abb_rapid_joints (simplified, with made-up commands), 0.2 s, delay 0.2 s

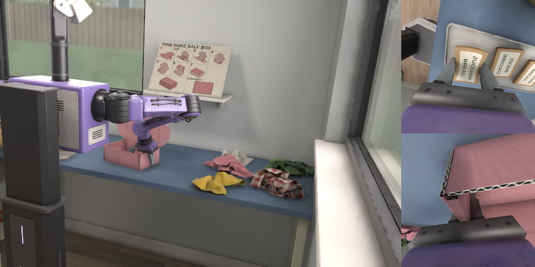R joints 93 46 60 117 -105 -76 115, 478 -177 24, 36 -8 -93, 17 99 -2, 13. L joints 88 83 70 129 -78 -88 -1, 369 311 53, 0 0 -100, 97 26 0, 56. Torso joints 757. Base. Camera -1034 -937 629, 92 31 -25, 33 -94 7
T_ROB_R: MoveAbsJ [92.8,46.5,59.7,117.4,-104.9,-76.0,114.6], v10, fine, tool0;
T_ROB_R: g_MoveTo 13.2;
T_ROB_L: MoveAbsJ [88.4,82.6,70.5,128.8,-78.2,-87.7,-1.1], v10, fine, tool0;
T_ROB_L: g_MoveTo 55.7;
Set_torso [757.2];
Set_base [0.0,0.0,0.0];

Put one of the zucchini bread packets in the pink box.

T_ROB_R: MoveAbsJ [92.6,45.4,59.2,117.1,-105.8,-77.5,116.1], v30, fine, tool0;
T_ROB_R: g_MoveTo 8.3;
T_ROB_L: MoveAbsJ [91.9,84.1,72.1,130.4,-72.6,-92.9,0.2], v80, fine, tool0;
T_ROB_L: g_MoveTo 55.3;
